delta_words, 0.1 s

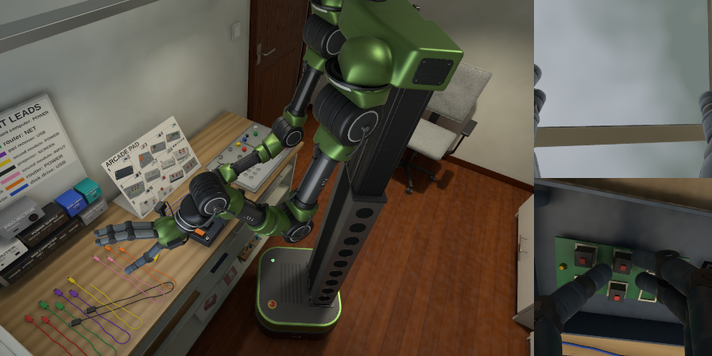R -125 1134 924, 0 100 -1, -21 -1 -98, 17, tips 0 -18 146, 12 16 146, -12 17 147. L -280 620 352, -88 13 -45, 11 99 6, 126, tips 0 75 145, 12 -74 147, -12 -74 147. Base. Camera 1184, 5 72 70, 100 -7 0

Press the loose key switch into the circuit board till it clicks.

R left 4 up 9 near 14 tipnear 5 tipleft 1 open 1t500499500i500502500m500500500 L right 0 B500500500
